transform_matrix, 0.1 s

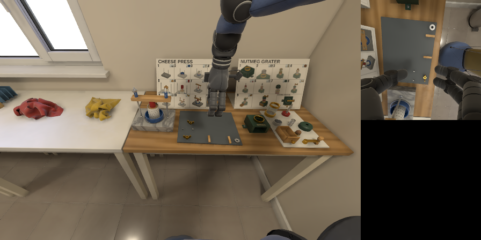R 576 -195 1004, 1 1 -100, -99 13 0, 59, tips 0 -41 167, 15 40 168, -15 40 168. Base. Head -6 42. Camera 137 -14 1349, 73 -8 -68, -11 -99 0
matrix: -0.131 -0.991 0.005 0.576 -0.991 0.131 0.008 -0.195 -0.008 -0.004 -1.000 1.004; gripper: 0.059; thumb: 0.000 -0.041 0.167; index: 0.015 0.040 0.168; middle: -0.015 0.040 0.168
base: 0.000 0.000 0.000
head: -0.106 0.738

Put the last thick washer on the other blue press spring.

matrix: -0.113 -0.994 -0.001 0.557 -0.994 0.113 0.000 -0.239 0.000 0.001 -1.000 0.980; thumb: 0.000 -0.041 0.168
